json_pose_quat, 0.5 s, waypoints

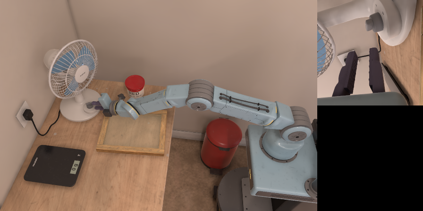R 900 -66 958, 94 -17 -30, -29 5 -95, 20. Base. Camera 522 674 1945, 7 -62 -78, -99 -12 0
{"arm": {"position": [0.900, -0.066, 0.958], "rotation": [0.379, -0.516, 0.619, -0.455], "gripper": 0.020}, "base": [0.000, 0.000, 0.000]}

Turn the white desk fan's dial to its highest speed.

{"arm": {"position": [0.815, -0.039, 1.005], "rotation": [0.351, -0.537, 0.643, -0.420], "gripper": 0.072}}
